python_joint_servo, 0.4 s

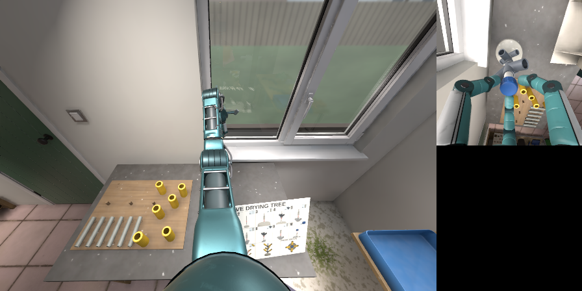R joints -11 69 53 -14 -84 -161, 711 98 396, 0 0 -100, -98 19 0, 38, tips 0 -27 152, 23 13 152, -24 14 152. Torso joints 777. Base. Head 8 43. Camera 112 12 877, 72 10 -68, 14 -99 0
arm.servo_j([-0.197, 1.199, 0.924, -0.252, -1.465, -2.808])
arm.gripper.move(0.038)
arm.move_thumb(0.000, -0.027, 0.152)
arm.move_index(0.023, 0.013, 0.152)
arm.move_middle(-0.024, 0.014, 0.152)
torso.move(0.777)
base.move(0.000, 0.000, 0.000)
head.move(0.140, 0.752)

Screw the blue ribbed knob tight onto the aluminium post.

arm.servo_j([-0.197, 1.200, 0.923, -0.252, -1.465, -2.807])
arm.gripper.move(0.029)
arm.move_thumb(0.000, -0.022, 0.152)
arm.move_index(0.019, 0.011, 0.152)
arm.move_middle(-0.020, 0.011, 0.152)
head.move(0.142, 0.753)
